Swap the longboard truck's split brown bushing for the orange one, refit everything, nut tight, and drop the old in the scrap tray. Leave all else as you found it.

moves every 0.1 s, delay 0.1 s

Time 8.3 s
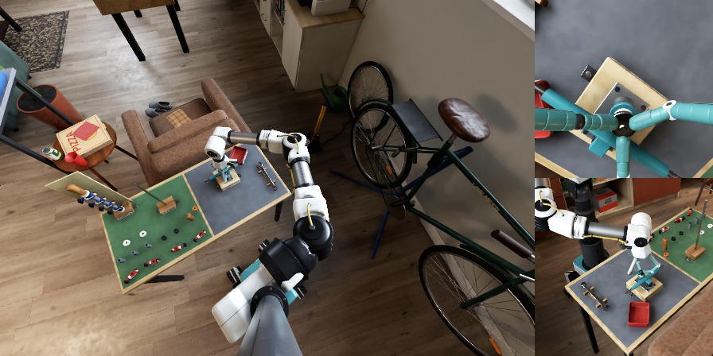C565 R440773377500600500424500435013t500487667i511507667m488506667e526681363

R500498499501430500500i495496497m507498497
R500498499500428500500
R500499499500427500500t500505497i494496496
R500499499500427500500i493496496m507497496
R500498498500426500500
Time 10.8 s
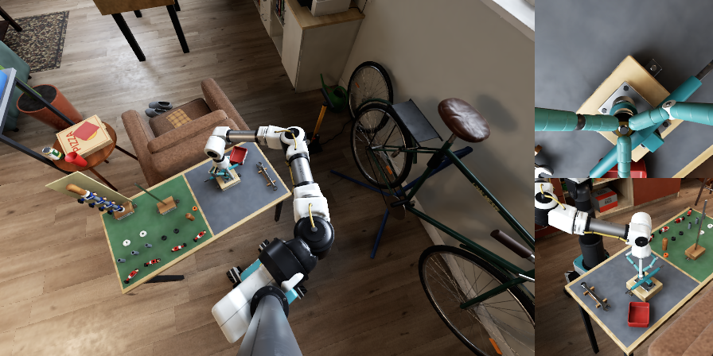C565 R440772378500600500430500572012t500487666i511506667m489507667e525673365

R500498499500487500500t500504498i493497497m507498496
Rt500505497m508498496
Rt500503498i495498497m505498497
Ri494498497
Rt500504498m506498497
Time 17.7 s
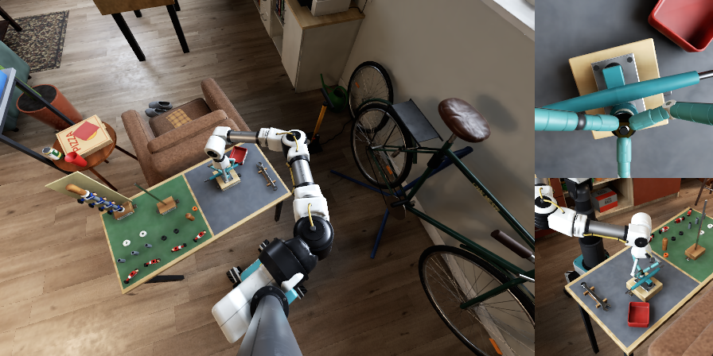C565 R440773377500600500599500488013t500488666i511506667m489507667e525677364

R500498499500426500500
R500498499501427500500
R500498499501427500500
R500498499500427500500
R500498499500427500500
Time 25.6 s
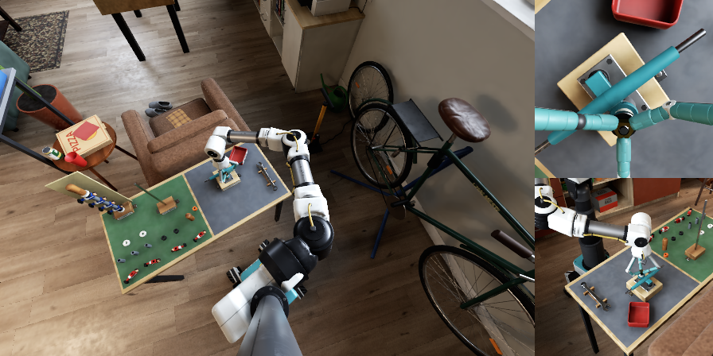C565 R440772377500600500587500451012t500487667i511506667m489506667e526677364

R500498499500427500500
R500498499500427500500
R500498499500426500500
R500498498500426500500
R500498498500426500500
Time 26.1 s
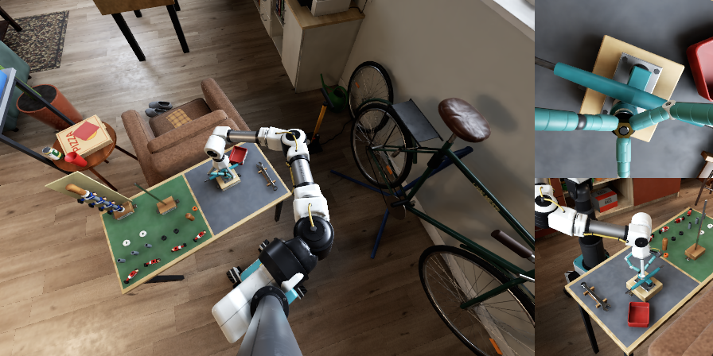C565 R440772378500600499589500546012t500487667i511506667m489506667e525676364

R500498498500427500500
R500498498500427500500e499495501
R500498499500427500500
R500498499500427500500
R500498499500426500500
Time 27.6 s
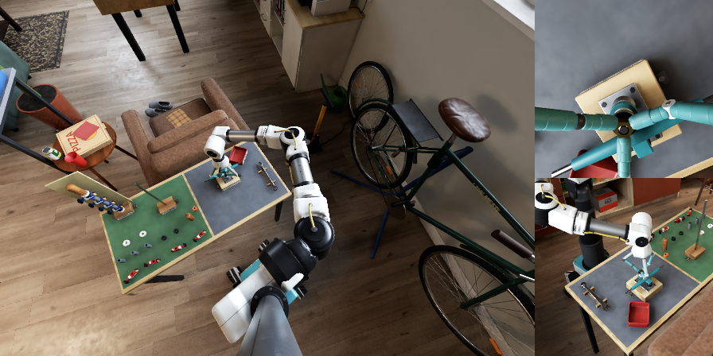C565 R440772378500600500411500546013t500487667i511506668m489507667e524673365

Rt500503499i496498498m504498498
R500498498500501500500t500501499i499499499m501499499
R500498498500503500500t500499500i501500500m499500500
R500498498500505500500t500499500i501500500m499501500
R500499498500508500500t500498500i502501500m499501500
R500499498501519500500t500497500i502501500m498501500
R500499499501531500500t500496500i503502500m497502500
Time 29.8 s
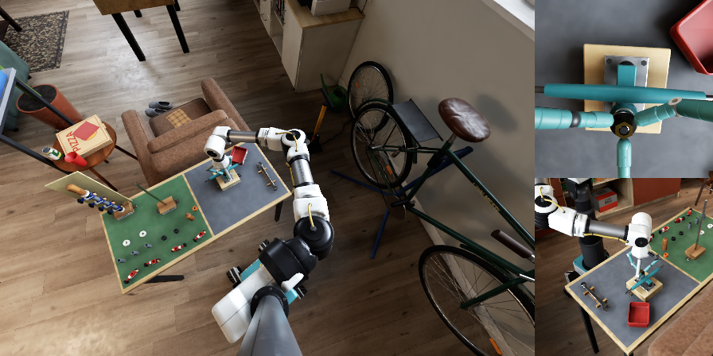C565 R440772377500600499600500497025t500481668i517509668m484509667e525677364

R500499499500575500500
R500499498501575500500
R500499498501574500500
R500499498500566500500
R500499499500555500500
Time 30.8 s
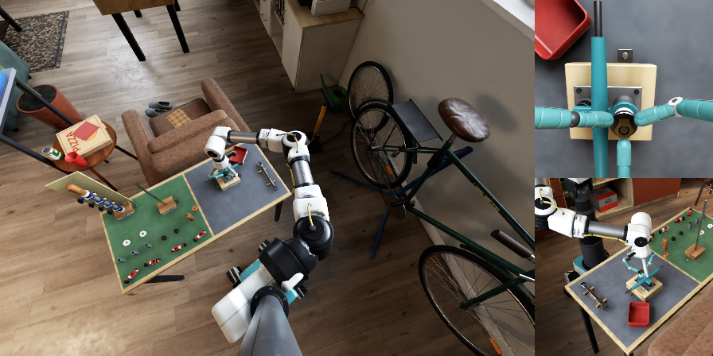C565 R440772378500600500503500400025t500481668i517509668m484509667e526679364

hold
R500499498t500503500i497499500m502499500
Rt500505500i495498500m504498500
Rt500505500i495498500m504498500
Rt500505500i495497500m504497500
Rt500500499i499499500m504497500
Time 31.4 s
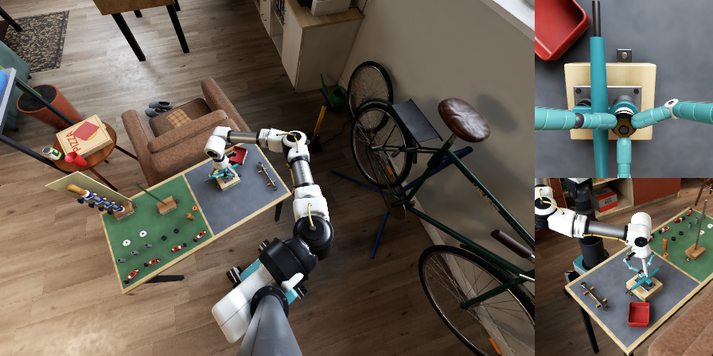C565 R440772378500600500503500400016t500486668i513508668m487508667e526679364

Rt500501499i499499499m500499500
R500499499t500504498i496498497m502499498
Rt500506497i493496496m505498497
R500499499500498500500
R500498498500487500500i495496497
R500498498500474500500t500504498
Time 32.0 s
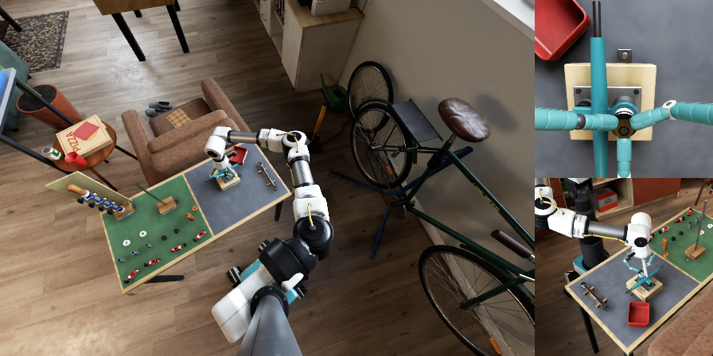C565 R440772378500600500504500400013t500487667i511507667m489507667e526679364

R500498499500458500500
R500498499501445500500
R500498499501437500500
R500498499501433500500
R500498499500432500500t500505498i494496497m506497497
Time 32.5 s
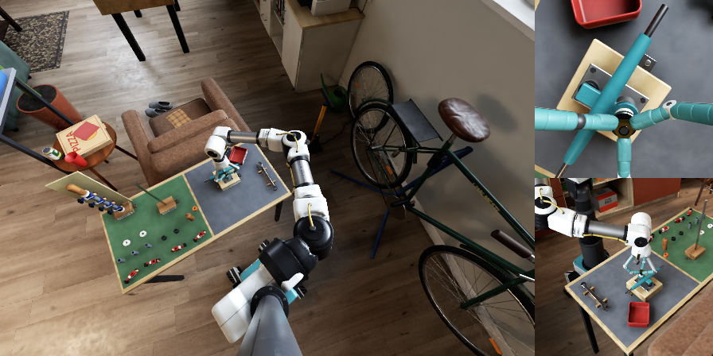C565 R440772378500600500555500416013t500487667i511507667m489506667e526678364

R500498499500432500500i493495496m507496496
R500498499500432500500t500506497
R500498498500432500500
R500498498500431500500
R500498499500431500500
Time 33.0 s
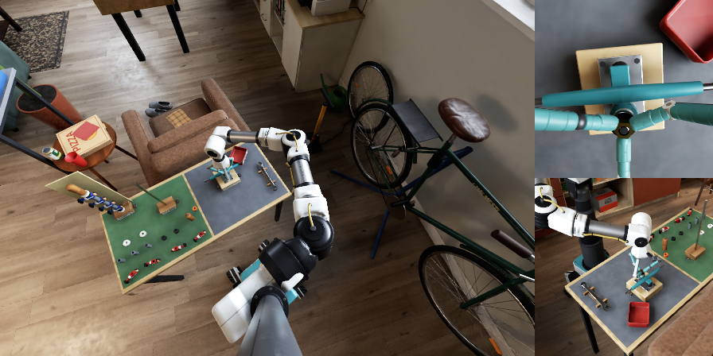C565 R440772377500600499600500502012t500487667i511507667m489506667e526677364

R500498499500431500500e498495501
R500498499501431500500
R500498499501432500500
R500498498500432500500
R500498498500432500500
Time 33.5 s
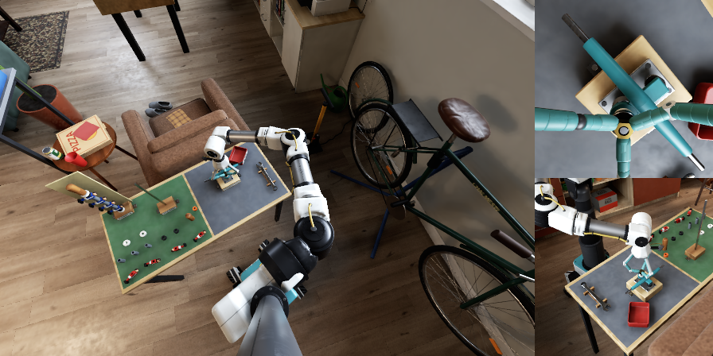C565 R440772378500600500558500582012t500487667i510507667m489506667e525675365

R500498499500433500500
R500498499500439500500
R500498499500449500500
R499498498500466500500
Rt500504499i496496498m506498497
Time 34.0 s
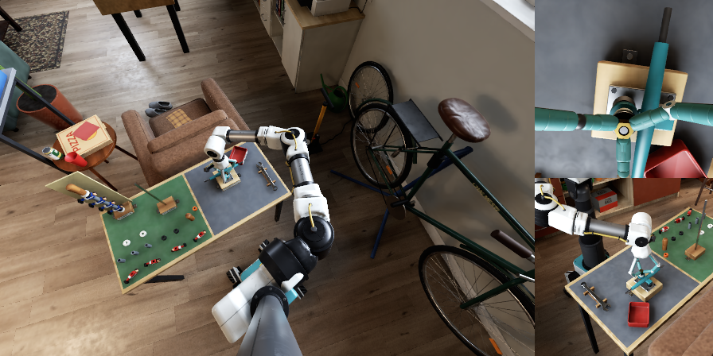C565 R440772378500600500480500598012t500488667i511507667m489506667e525674365

R500499498
Rt500504498
Ri495496497m505497497
hold
R500497499
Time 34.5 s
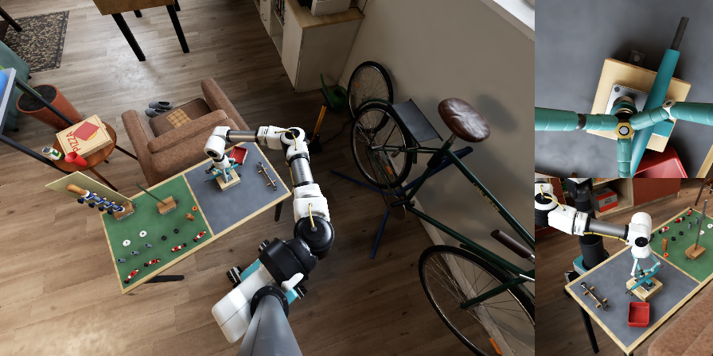C565 R440772377500600500470500595013t500487667i511506668m489507667e525674365

R500490499
R501483498
R508479496500498500500
R518483492500497500500
R534498488500494500500
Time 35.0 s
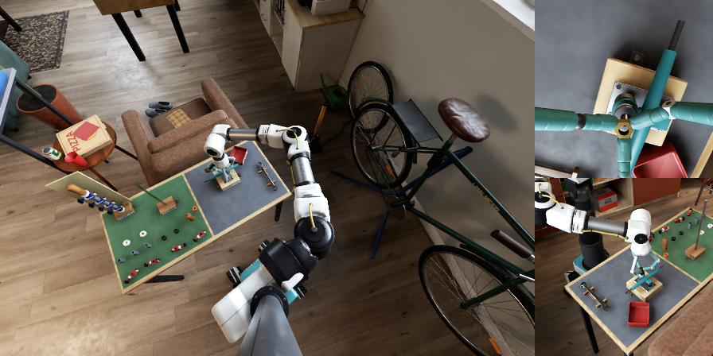C565 R442768377500600500469500595012t500487667i511506668m490506667e526673365

R548515484500492500500
R558529481500490499500
R563536479500489499500e552505494
R563538478500489500500
R561539478500490500500
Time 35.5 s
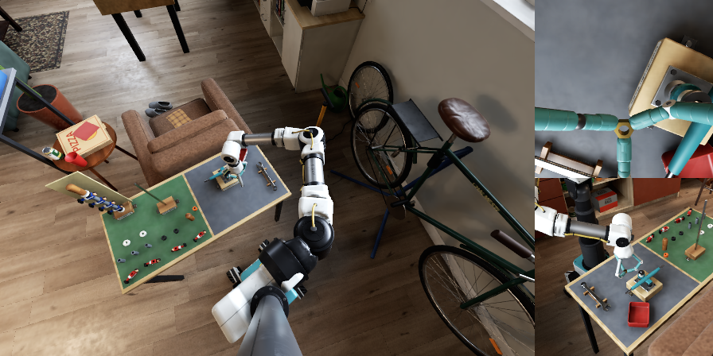C565 R461776371500600500458500591012t500487667i511506668m490506667e542673365

R551540481499492500500
R538539486499493500500
R524536491
R512531494
R505524497
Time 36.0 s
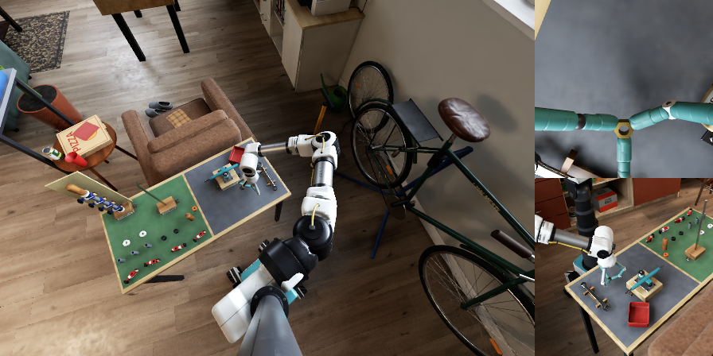C565 R477791365500600499449501586012t500487667i511506668m490506667e555676361

R502520498
R501512499501500500500
hold
hold
hold
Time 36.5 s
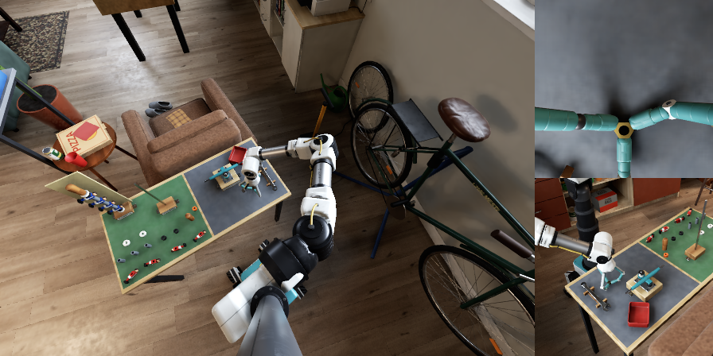C565 R478798365500600500449500586012t500487667i511506668m490506667e555679360

Rt500503498i496497497m503498498
Rt500501499i498499499m501499499
Rt500499500i501500500m499500500
Rt500499500i501500500m499501500
Rt500498500i502501500m499501500
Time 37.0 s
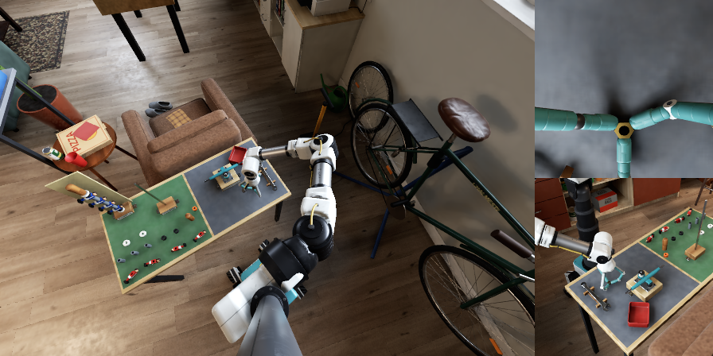C565 R478798365500600500449500586015t500486667i512507668m488507667e555679361

Rt500497500i502501500m498501500
Rt500494500i505503500m495502500
Rt500487501i509505500m491505501
Rt500487501
Rt500490501m495503500
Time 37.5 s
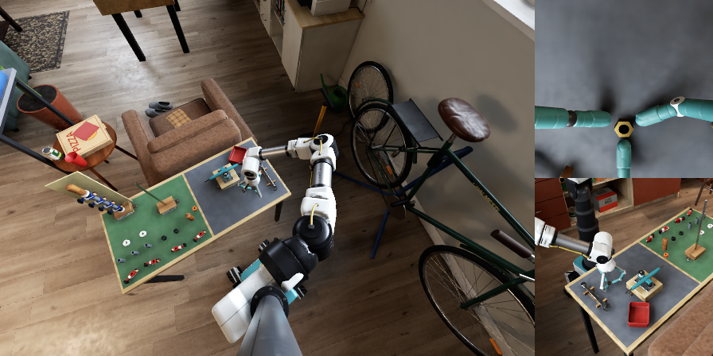C565 R478798365500600500449500586029t500478667i518510668m483510667e555679361

R500498499
R500491499
R498481499t500499500
R491468501t500503500
R482458504t500504500
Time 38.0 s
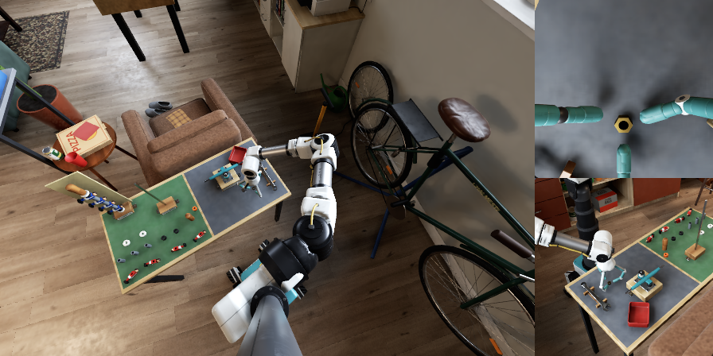C565 R478795365500600500449500586042t500469668i522513668m478513667e555679361

R468454509t500504500
R455454513
R446455516
R441456517e453488510
R440456518
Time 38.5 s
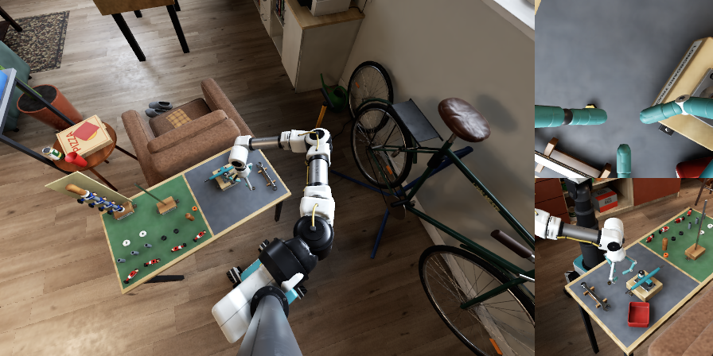C565 R463778370500600500449500586039t500474668i522513668m478513667e548674363

R441459517
R446470515
R455485512
R470502508
R484514504
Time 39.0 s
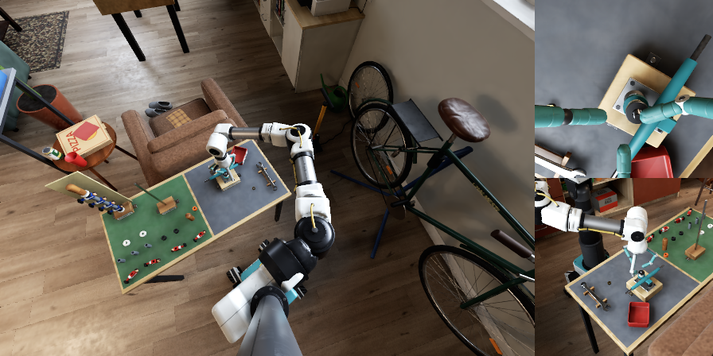C565 R443766377500600499449501586039t500474668i522513668m478513667e529670366

R494522501
R499524499
R500523499
R500520499
R500513499
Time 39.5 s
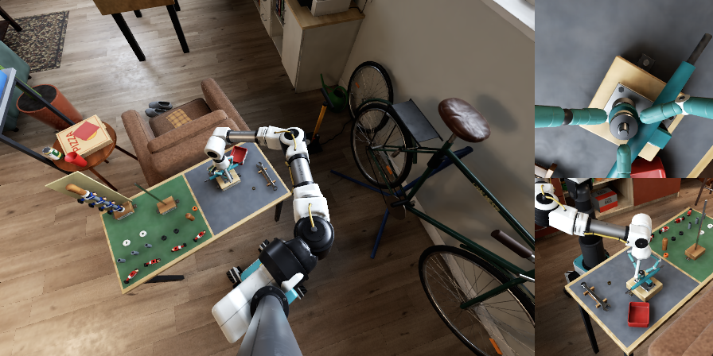C565 R440775378500600500449500586039t500474668i522513668m478513667e524674365

hold
hold
R500500498
Ri500501500
hold
Rt500503500i497499500m502499501
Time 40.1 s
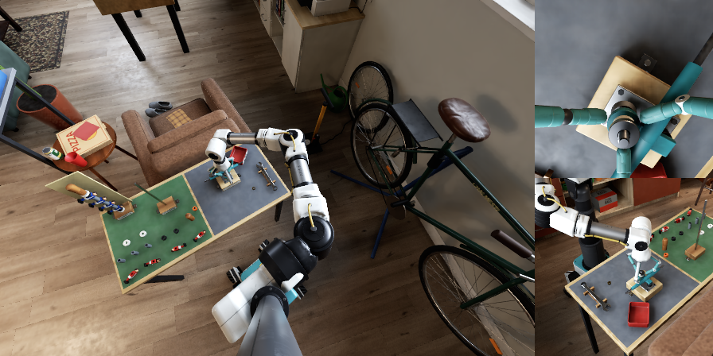C565 R440777378500600500449500586039t500474668i522512668m478513667e524676364

Rt500505500i496498500m504498500
Rt500505500i496498500m504498500
Rt500505500i496497500m505497500
Rt500505500i496497500m504497500
Rt500505500i496498500m504497500
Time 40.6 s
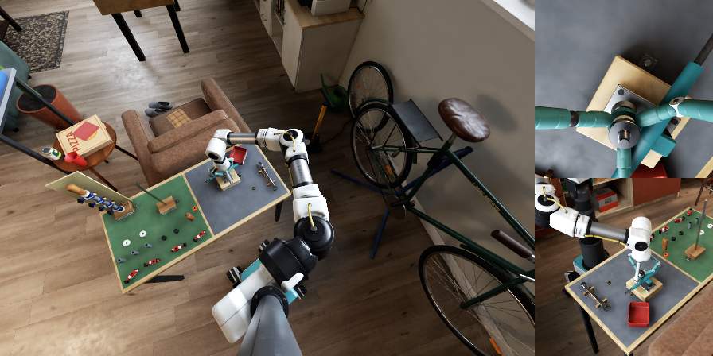C565 R440777378500600500449500586025t500481668i517509667m483510668e524676364

Rt500501500i495498500m501500500
Rt500502498i497499498m503499498
Rt500505496i495497496m506497496
hold
Rt500504498
Rt500503499m505497498
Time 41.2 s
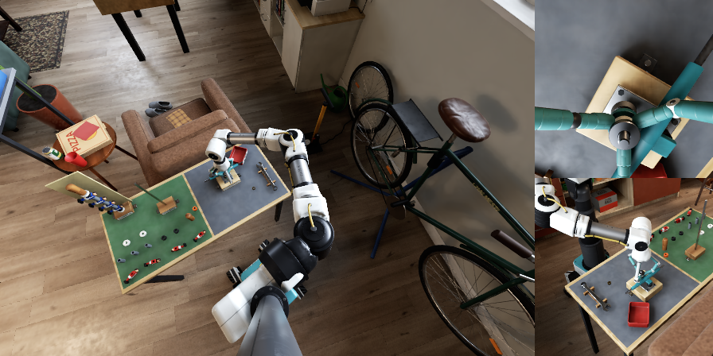C565 R440777377500600500449500586021t500483666i514508667m485509667e524676364

R500497499
R500491499
R500483499
R500476499t500504498i495497497
R500472499t500505498i494497497m506496496
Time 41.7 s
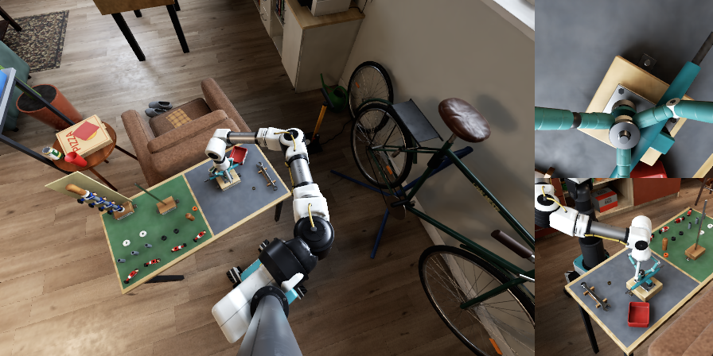C565 R441775377500600500449500586021t500483667i515508667m485508667e524675364

R500468498i493497497m507496496
R499469496500503500500i493497496
R497476489500515500500t500505497m507496496
R495488481500528499500
R493504473500540499500
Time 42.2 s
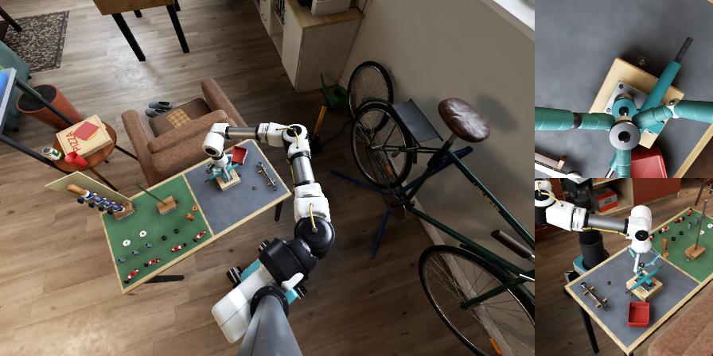C565 R440765376500600500455500590020t500484666i514508667m485508667e526671366

R491513468500548499500
R491519464500552500500
R491520464500554500500e490511497
R491520464500554500500e490513496
R491520464500554500500e489515495
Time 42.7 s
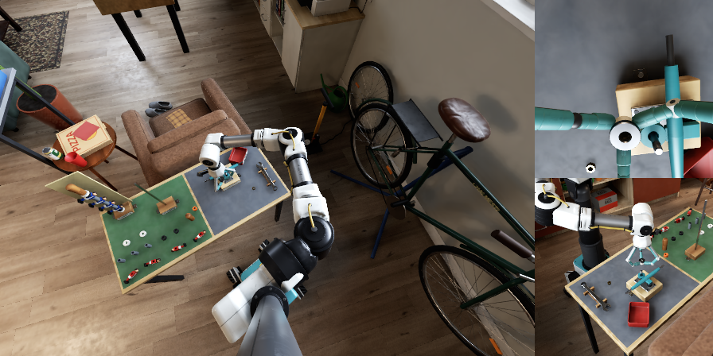C565 R437770364501600500519500598020t500484666i514508667m485508667e522674365

R491520464500555500500e490516495
R490520464500555501500
R490521464500555501500
R490521464500555500500
R491523464500553500500
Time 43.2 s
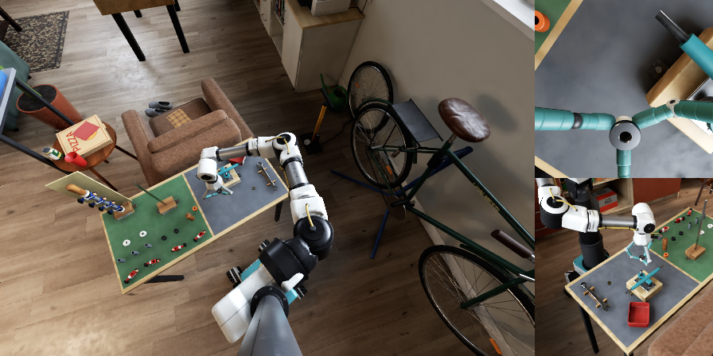C565 R433779351500600500580500560020t500484666i514508667m485508667e518680363

R491524467500550500500
R494527473500540500500
R495529481500529500500
R498527489500517500500
R499524494t500504498i493497496m508496495
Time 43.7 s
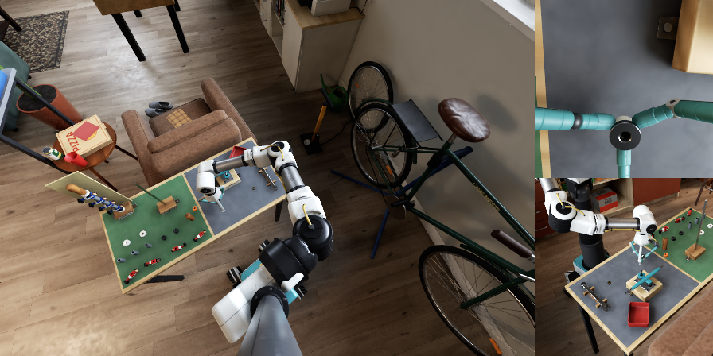C565 R430790340500600499600500507020t500484666i514508667m485508667e513688359

R500520497
R500516498
R500511498
hold
hold
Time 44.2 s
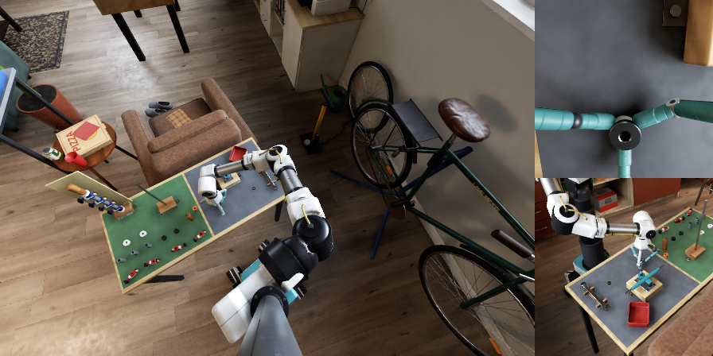C565 R430797339500600499600500502020t500484666i515508667m486508667e511693357

hold
hold
Rt500503499i494498497m505497497
Rt500501500i498499499m502499499
Rt500499500i501500500m499500500
Ri501501500m499500500
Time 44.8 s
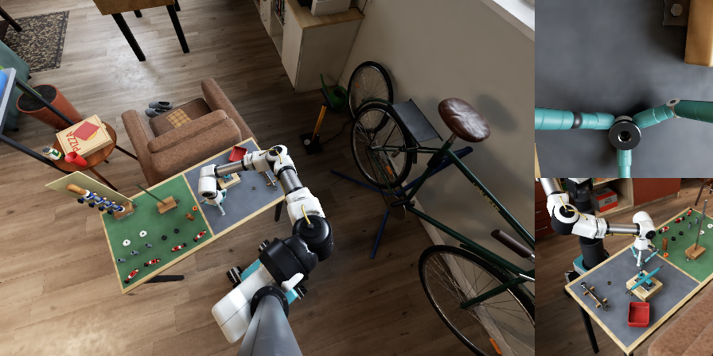C565 R430797339500600499600500502021t500483667i515508667m485509667e511693357

Rt500498499i501501500m499501500
Rt500498500i502501500m498501500
Rt500494500i505503500m495503500
Rt500491501i508505500m492504500
hold
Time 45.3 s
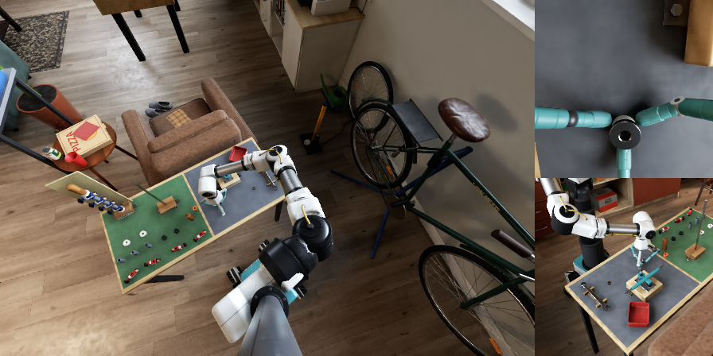C565 R430797339500600499600500502032t500477667i520511667m480511667e511693357

hold
R500497499
R500490499
R500480500500501500500
R500465505500505500500
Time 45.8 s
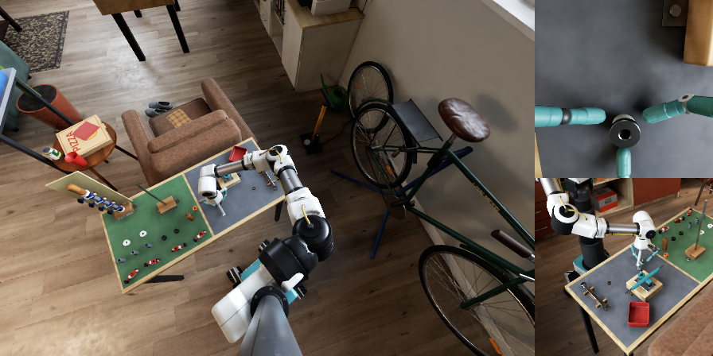C565 R430796339500600499600500502043t500472667i525514667m475514667e512693357

R502453512500512500500
R504447526500525500500
R508447541500537500500
R510449552500546500500
R510450558500551500500
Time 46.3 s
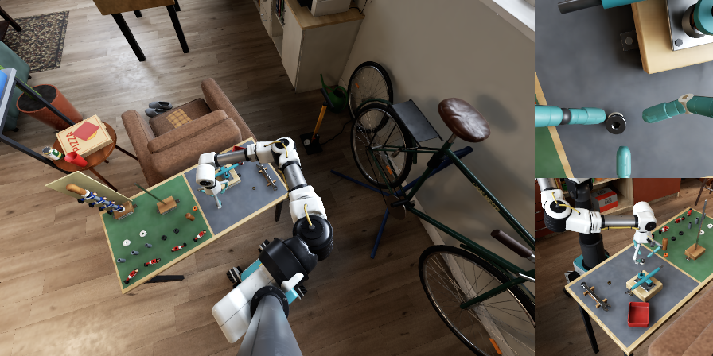C565 R432779349499600499597500474043t500472667i525514667m475514667e516685361

R510451560500553499500
R510454560500551499500
R510463557500541499500
R510473554500530500500
R508484543501517500500
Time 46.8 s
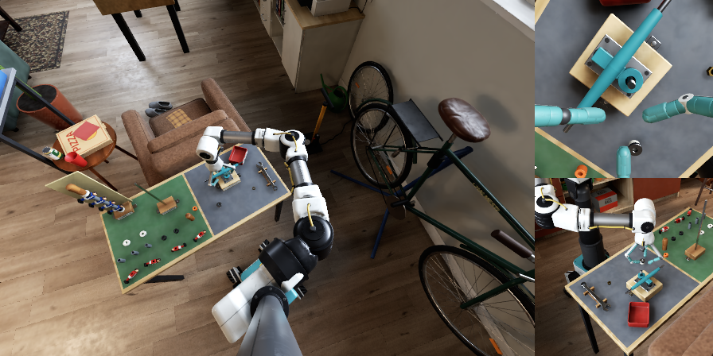C565 R436761372500600499561500421043t500472667i525514667m475514667e523677364

R506491532501509500500
R503496519
hold
hold
hold
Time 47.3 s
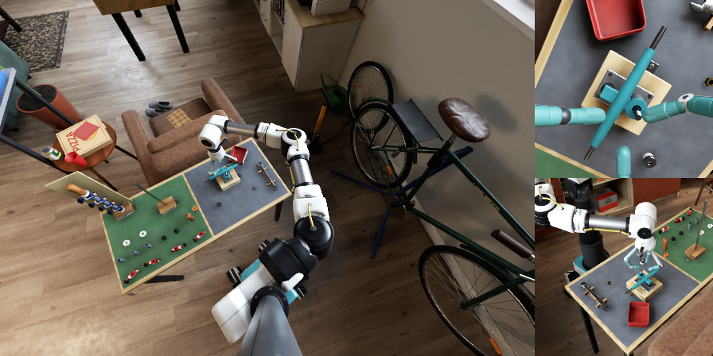C565 R437759382500600500551500414043t500472667i525514667m475514667e524675364

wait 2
Rt500497504i502501504m498502504
Rt500482518i514508518m486509518
Rt500458529i535520530m465521530
Rt500446524i542524525m458524525
Rt500458511i534520512m467519512
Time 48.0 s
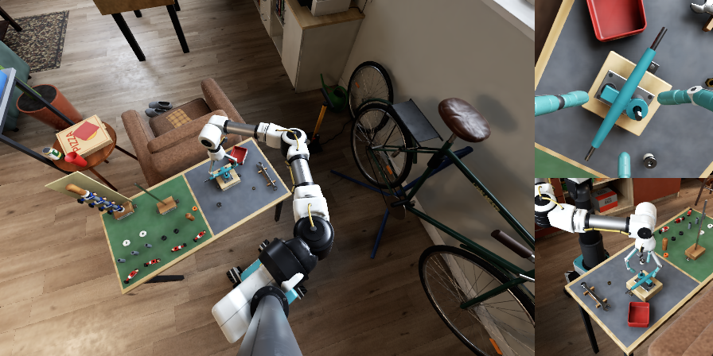C565 R437759383500600500551500414112t500436695i553531695m447531695e524675364

Ri522513502m478512502
Rt500493499m489506499
hold
hold
R500503498t500506500i495497500m505497500
R500508498t500512500i490494499m510495500
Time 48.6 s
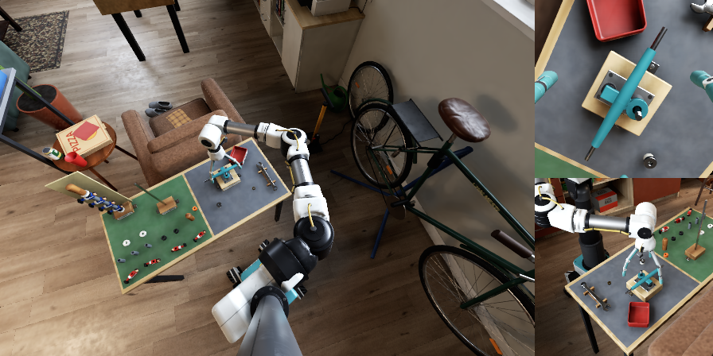C565 R437759383500600500551500414175t500404699i584548700m417548699e524675364

R500513498t500513500i491495499m510494500
R500515499t500512500i491495500m510494500
R500516499t500513500i490494500m510494500
R500517498t500513500i489494500m510494500
R500516498t500513500i490494500m510494500
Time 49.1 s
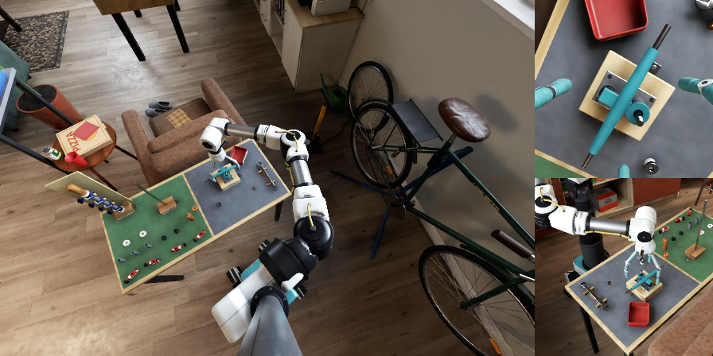C565 R437764383500600500551500414141t500425699i568539700m433538700e524677364

R500516498t500513500i489494500m510494500
R500515498t500513500i489494500m510494500
R500514498t500512500i490494500m510494500
R500510499t500505500i489494500m510494500
Rt500505500i496497500m504498500
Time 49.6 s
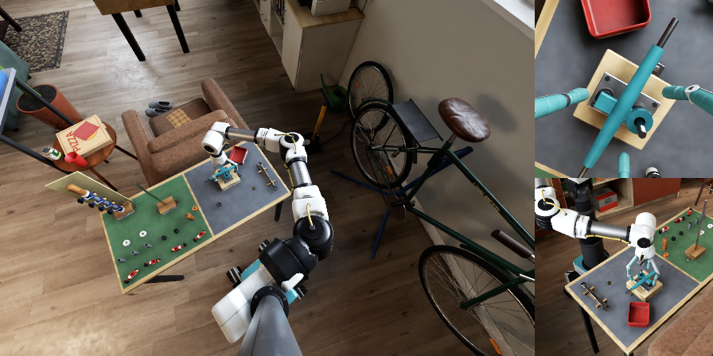C565 R437770382500600500551500414099t500447699i550529699m450529700e523680363

Ri496497500m504498500
Ri497498500m504498500
Rt500507499i490495499m510494499
Rt500501500i499500500m501500500
Rt500501500i499500500m501500500
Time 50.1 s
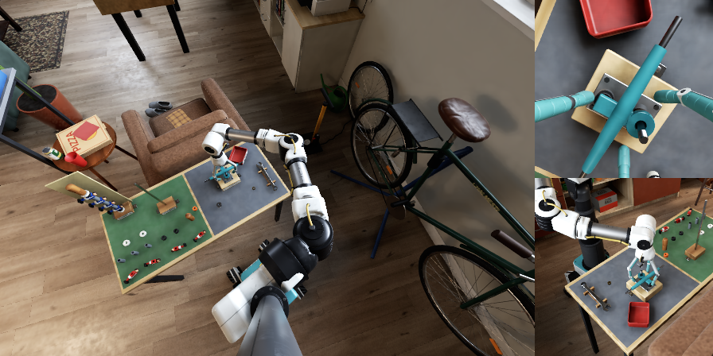C565 R437772383500600500551500414080t500454699i540523699m460523699e523681363

Rt500505501i496498501m504498501
Rt500505500i496497500m504497500
Rt500500501i496497500m504497500
Rt500499500i496497500m505497500
Ri496498500
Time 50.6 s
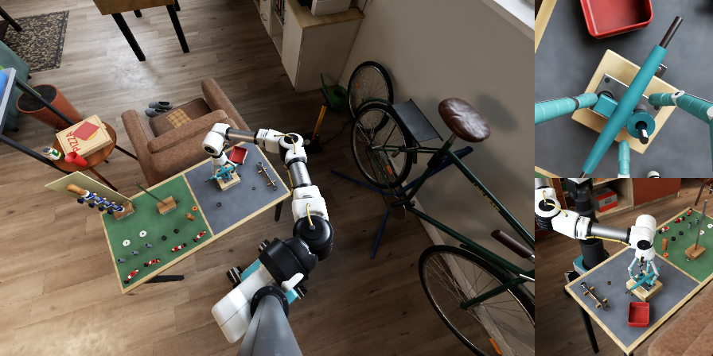C565 R437772383500600500551500414070t500456700i535520699m465520700e523681363

Ri496498500m505498500
Ri496498500m505497500
Ri496498500m505497500
Ri496498500m505497500
Ri496497500m505497500
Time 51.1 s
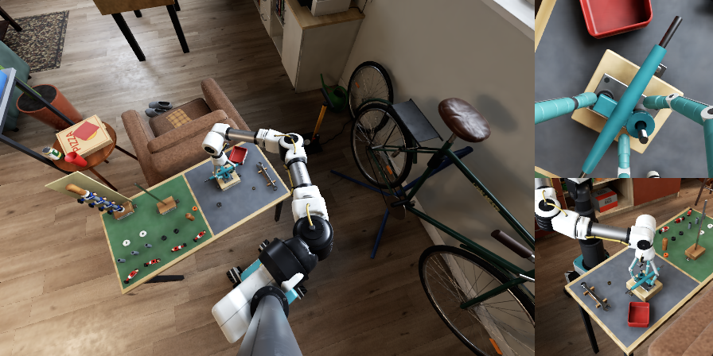C565 R437772383500600500551500414060t500456700i529517700m472516700e523681363

Ri496497500m505497500
Ri496497500m505497500
Ri495498500m505497500
Ri495498500m505497500
Ri495498500m505497500
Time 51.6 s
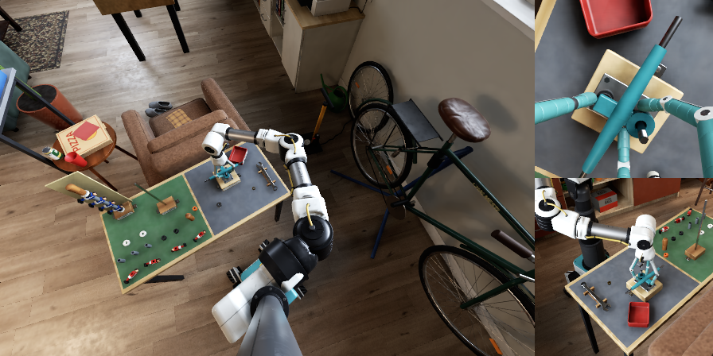C565 R437772383500600500551500414049t500456700i523513700m480511700e523681363

Ri496497500m505497500
Rt500501500i499499500m503499499
Rt500511498i488494496m513493495
Rt500521496i477488490m525487489
Rt500527494i470484487m532482485
Ri473484488m530482486
